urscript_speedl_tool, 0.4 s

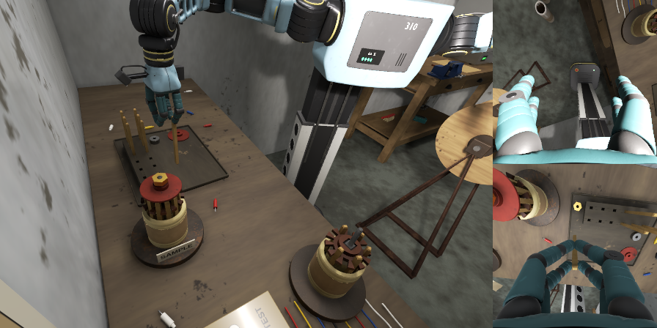R -167 312 533, -1 100 0, -63 0 77, 0, tips 19 -7 130, 19 6 130, -19 11 131, -19 -11 131. L 588 131 443, 0 100 0, -100 0 -7, 112, tips 19 66 131, 19 -66 131, -19 -66 131, -19 66 131. Base. Camera 1390, 7 63 77, 99 -11 0

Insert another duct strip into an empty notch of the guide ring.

speedl(in_tool([-0.044, -0.220, -0.046, 0.00, 0.01, -0.20]), a=5) # right
rq_move(255) # right
set_thumb([0.000, 0.000, 0.000]) # right
set_index([0.000, 0.000, 0.000]) # right
set_middle([0.000, 0.000, 0.000]) # right
set_ring([0.000, 0.000, 0.000]) # right
speedl(in_tool([0.000, 0.000, 0.000, 0.00, 0.00, 0.00]), a=5) # left
rq_move(0) # left
set_thumb([0.000, 0.000, 0.000]) # left
set_index([0.000, 0.000, 0.000]) # left
set_middle([0.000, 0.000, 0.000]) # left
set_ring([0.000, 0.000, 0.000]) # left
set_base([0.000, 0.000, 0.000])
